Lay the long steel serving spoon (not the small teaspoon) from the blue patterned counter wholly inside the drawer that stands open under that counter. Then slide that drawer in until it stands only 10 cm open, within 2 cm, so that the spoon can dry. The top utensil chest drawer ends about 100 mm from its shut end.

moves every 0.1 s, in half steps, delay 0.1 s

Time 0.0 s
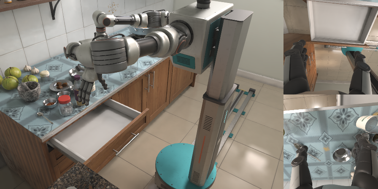C534 R437660597500600500442500418126t500425645i523574647m500574647r477574647e519611620 L443659479500600500557500582126t500576645i523426647m500426647r477426647e475576406

hold
B500498496
B500493487
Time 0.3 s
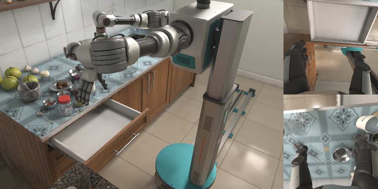C534 R437660598500600500442500418126t500425645i523574647m500574647r477574647e519611620 L443659479500600500558500582126t500576645i523426647m500426647r477426647e475576406

B500487474
B500480461
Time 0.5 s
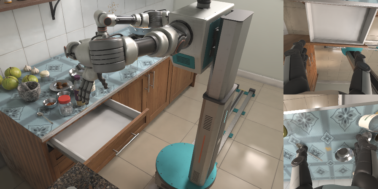C534 R439660602500600500440500420126t500425645i523574647m500574647r477574647e521611622 L443659483500600500560500580126t500576645i523426647m500426647r477426647e474576409

B501474450
B502469441
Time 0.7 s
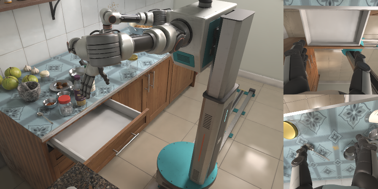C534 R448660615500600500435500424126t500425645i523574647m500574647r477574647e529611628 L443659496500600500565500576126t500576645i523426647m500426647r477426647e470576418

B504466433
B506463428
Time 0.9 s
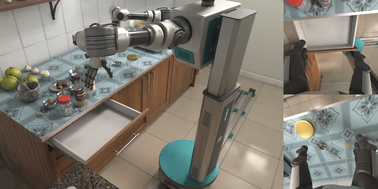C534 R461660634500600500428500430126t500425645i523574647m500574647r477574647e542611638 L445659516500600500572500570126t500576645i523426647m500426647r477426647e464576434

B508462426
B511462425
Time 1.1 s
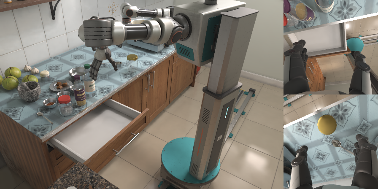C534 R478660655500600500421500439126t500425645i523574647m500574647r477574647e559611649 L449659539500600500579500561126t500576645i523426647m500426647r477426647e459576455

B512464427
B513467431
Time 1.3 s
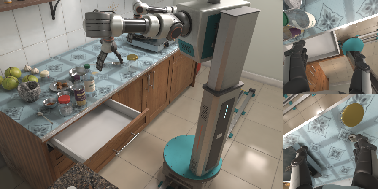C534 R497660675500600500414500448126t500425645i523574647m500574647r477574647e577611660 L455659563500600500586500552126t500576645i523426647m500426647r477426647e455576478

B514471438
B513476447
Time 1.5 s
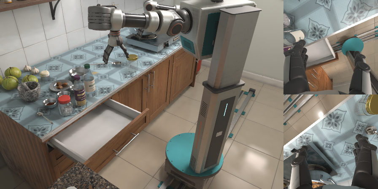C534 R515660691500600500409500457126t500425645i523574647m500574647r477574647e594611668 L462659585500600500590500543126t500576645i523426647m500426647r477426647e453576501

B511481457
B508487468
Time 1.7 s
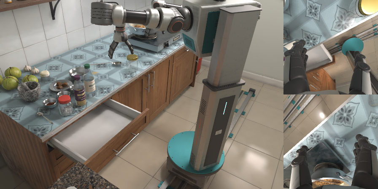C534 R529660703500600500406500465126t500425645i523574647m500574647r477574647e607611673 L468659600500600499593500536126t500576645i523426647m500426647r477426647e453576519

B505493481
hold
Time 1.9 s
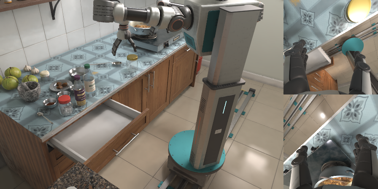C534 R537660708500600500405499469126t500425645i523574647m500574647r477574647e615611676 L472659609500600499595500531126t500576645i523426647m500426647r477426647e453576530

hold
hold
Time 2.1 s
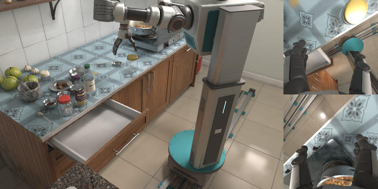C534 R538660709500600500405500469126t500425645i523574647m500574647r477574647e617611677 L472659609500600500595500531126t500576645i523426647m500426647r477426647e453576533

hold
hold
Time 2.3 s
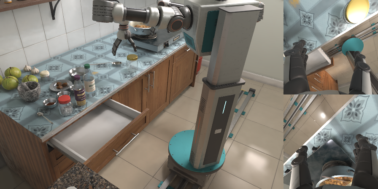C534 R537660708500600500405500469126t500425645i523574647m500574647r477574647e616611676 L471659608500600500595500531126t500576645i523426647m500426647r477426647e453576532

hold
hold
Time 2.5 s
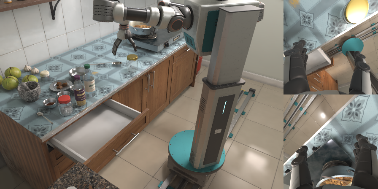C534 R537660708500600500405500469126t500425645i523574647m500574647r477574647e616611676 L472659609500600500595500531126t500576645i523426647m500426647r477426647e453576532

hold
hold
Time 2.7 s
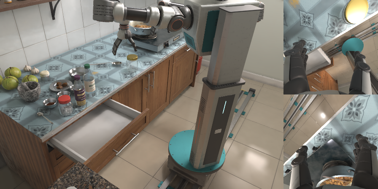C534 R537660708500600500405500469126t500425645i523574647m500574647r477574647e617611677 L471659609500600500595500531126t500576645i523426647m500426647r477426647e453576532

hold
Li500499500r500499500
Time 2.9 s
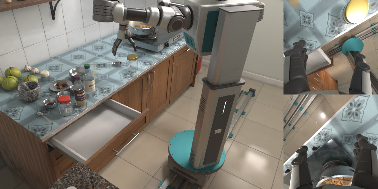C534 R537660708500600500405500469126t500425645i523574647m500574647r477574647e617611677 L471659609500600500595500531126t500576645i523426647m500426647r477426647e453576532

Li500494497r500494497
Li500484492r500484492
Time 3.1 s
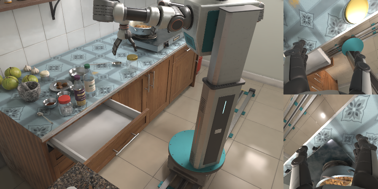C534 R537660708500600500405500469126t500425645i523574647m500574647r477574647e617611677 L471659609500600500595500531126t500576645i523425646m500426647r477425646e453576532

Li500480488r500480488
Li500482489r500482489
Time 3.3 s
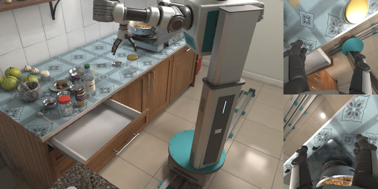C534 R537660708500600500405500469126t500425645i523574647m500574647r477574647e617611677 L471659609500600500595500531126t500576645i523417642m500426647r477417642e453576532

Li500487491r500487491
Li500492494r500492494
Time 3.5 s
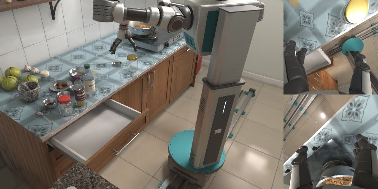C534 R537660708500600500405500469126t500425645i523574647m500574647r477574647e617611677 L471659609500600500595500531126t500576645i523405635m500426647r477405635e453576532

Li500494495r500494495
hold
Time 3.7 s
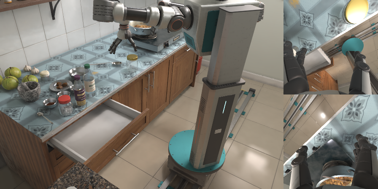C534 R537660708500600500405500469126t500425645i523574647m500574647r477574647e617611677 L471659609500600500595500531126t500576645i523401632m500426647r477401632e453576532

L495502502500498500500t500496500m500504500
L482508508500490500500t500490500m500510500
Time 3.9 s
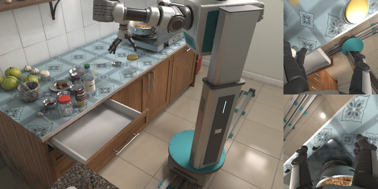C534 R537660708500600500405500469126t500425645i523574647m500574647r477574647e617611677 L471659609500600500595500531126t500576645i523398630m500426647r477398630e453576532

L466516517500480500500t500488500m500512500
L450526530500472500500t500489500m500511500
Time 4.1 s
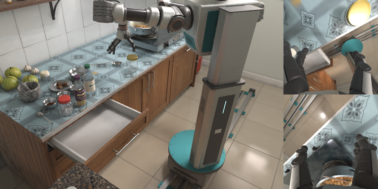C534 R537660708500600500405500469126t500425645i523574647m500574647r477574647e617611677 L469660610500600500593500536119t500570646i523398629m500433647r477398629e453577532

L442532540500466500500t500492500m500511500
L442536544500464500500t500493500m500511500
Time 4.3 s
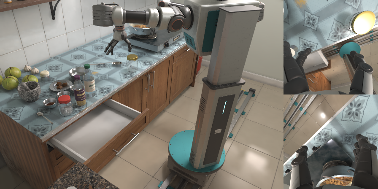C534 R537660708500600500405500469126t500425645i523574647m500574647r477574647e617611677 L463663614500600500588500547106t500563645i523398629m500440647r477398629e452582534

L444540549499462502500t500494500m500511500
L449540553501462503500t500494499m500511500
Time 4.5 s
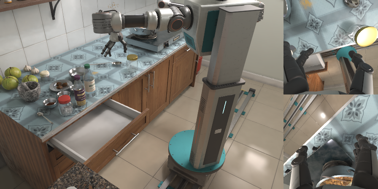C534 R537660708500600500405500469126t500425645i523574647m500574647r477574647e617611677 L456667619501600500581499558096t500560646i523398629m500446647r477398629e450591536

L452540557501462503500t500493499m500511495
L458542559501462503500t500492499m500511491
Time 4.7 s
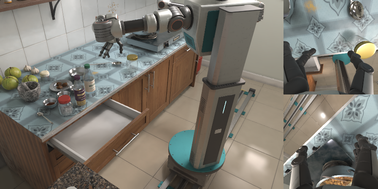C534 R537660708500600500405500469126t500425645i523574647m500574647r477574647e617611677 L451672624501600500572499570086t500556645i523398629m500453647r477398629e450603540

L463544563499462502500t500492500m500512486
L466544564499462502500t500491498m500512488
